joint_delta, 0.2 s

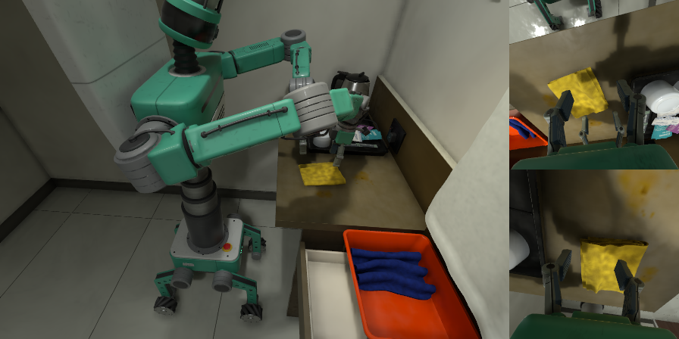R joints 106 -13 57 58 -51 -71 -121, 524 91 826, -9 1 -100, -1 -100 -1, 70. L joints 102 28 80 122 -91 -81 93, 399 102 868, 13 0 -99, 1 100 0, 70. Torso joints 219. Base. Camera 287 -686 1400, -7 76 -64, 100 8 -1

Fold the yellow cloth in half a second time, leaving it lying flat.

R504494499496501493503500 B500500500
